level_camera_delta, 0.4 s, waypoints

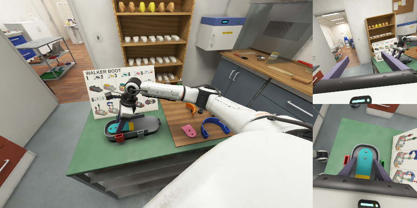R -205 463 339, -43 89 -11, -26 0 97, 67. L -490 165 -66, -6 7 100, 100 6 6, 128. Base. Head -35 42. Camera 525, 0 67 75, 100 0 0

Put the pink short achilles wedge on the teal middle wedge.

R500487500500500500503 L500500500500500500500 B500500500 E501500
